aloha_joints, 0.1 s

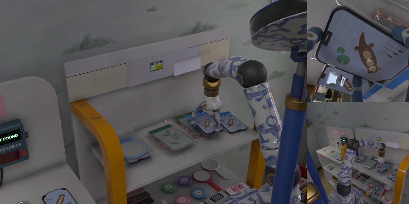R joints -9 24 -24 95 10 63 -8, 520 -73 56, 0 0 -100, 99 -15 0, 109, tips 0 -63 147, 55 30 147, -54 29 147. Torso joints 537. Base. Camera -607 900 950, 75 -46 -47, -53 -85 -2
[-0.163, 0.417, -0.417, 1.660, 0.181, 1.102, -0.148, 0.76, 0.000, -0.063, 0.147, 0.055, 0.030, 0.147, -0.054, 0.029, 0.147, 0.537, 0.000, 0.000, 0.000]

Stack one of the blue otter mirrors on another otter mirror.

[-0.149, 0.421, -0.418, 1.656, 0.183, 1.102, -0.164, 0.66, 0.000, -0.057, 0.148, 0.039, 0.024, 0.147, -0.037, 0.024, 0.147, 0.537, 0.000, 0.000, 0.000]
